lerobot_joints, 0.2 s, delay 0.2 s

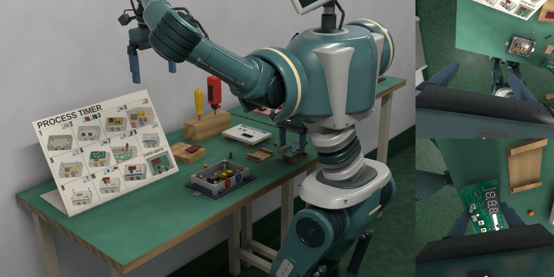R joints 73 59 -110 129 60 -70 -13, 299 -220 46, 0 0 -100, 100 -1 0, 71. L joints 1 121 25 113 129 -98 33, 321 344 439, 0 0 -100, 0 -100 0, 110. Torso joints 449. Base. Camera -752 1198 818, 67 -64 -38, -71 -71 -4
{"right_j1.pos": 73.1, "right_j2.pos": 59.2, "right_j3.pos": -109.7, "right_j4.pos": 128.6, "right_j5.pos": 60.3, "right_j6.pos": -69.9, "right_j7.pos": -13.4, "right_grip.pos": 64, "left_j1.pos": 1.3, "left_j2.pos": 121.0, "left_j3.pos": 24.5, "left_j4.pos": 113.1, "left_j5.pos": 128.9, "left_j6.pos": -98.3, "left_j7.pos": 32.6, "left_grip.pos": 100, "t1.pos": 448.6, "forward.pos": 0.0, "left.pos": 0.0, "turn_left.pos": 0.0}

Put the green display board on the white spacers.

{"right_j1.pos": 74.6, "right_j2.pos": 40.1, "right_j3.pos": -105.1, "right_j4.pos": 122.9, "right_j5.pos": 65.7, "right_j6.pos": -76.2, "right_j7.pos": -2.4, "right_grip.pos": 55, "left_j1.pos": 1.4, "left_j2.pos": 120.9, "left_j3.pos": 24.5, "left_j4.pos": 113.1, "left_j5.pos": 128.9, "left_j6.pos": -98.3, "left_j7.pos": 32.6, "left_grip.pos": 100, "t1.pos": 448.6, "forward.pos": 0.0, "left.pos": 0.0, "turn_left.pos": 0.0}
